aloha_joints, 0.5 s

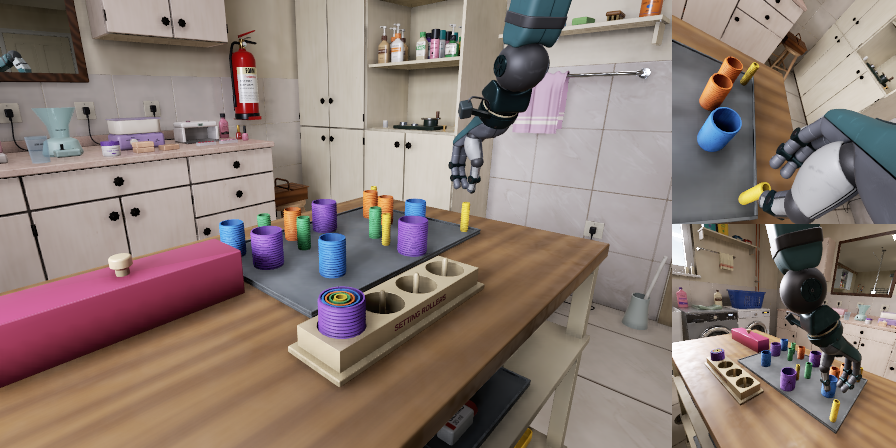R joints 31 58 104 -19 0, 551 -280 107, -1 0 -100, 86 -52 -1, 24, tips 15 27 124, 24 66 125, 7 66 125. Torso joints 808. Camera 138 417 274, 72 -62 -30, -66 -75 -2
[0.545, 1.006, 1.821, -0.326, -0.003, 0.25, 0.015, 0.027, 0.124, 0.024, 0.066, 0.125, 0.007, 0.066, 0.125, 0.808]

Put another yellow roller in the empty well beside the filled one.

[0.559, 1.036, 1.787, -0.330, 0.000, 0.25, 0.015, 0.027, 0.124, 0.024, 0.066, 0.125, 0.007, 0.066, 0.126, 0.808]
